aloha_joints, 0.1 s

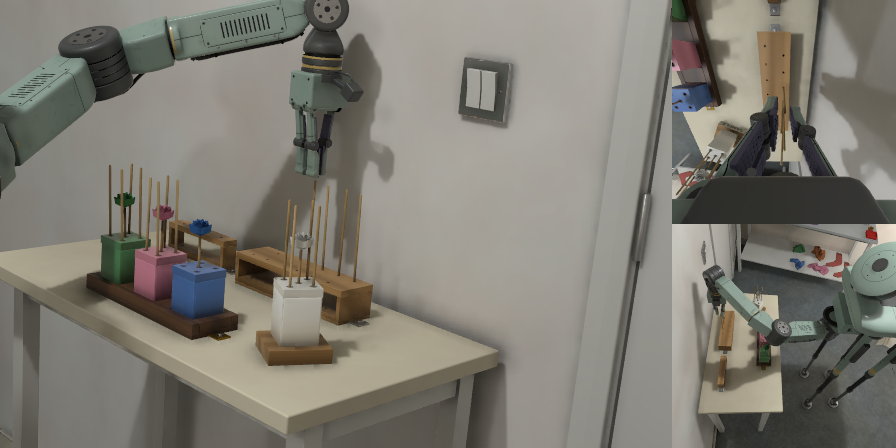R joints -31 112 81 68 72 106 48, 808 -56 220, 0 0 -100, 100 2 0, 15. Torso joints 617. Base. Camera -317 -1263 520, 68 69 -23, 72 -68 8
[-0.546, 1.961, 1.418, 1.184, 1.257, 1.851, 0.844, 0.12, 0.617, 0.000, 0.000, 0.000]

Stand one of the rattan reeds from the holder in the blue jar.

[-0.563, 1.930, 1.431, 1.229, 1.271, 1.817, 0.827, 0.12, 0.617, 0.000, 0.000, 0.000]
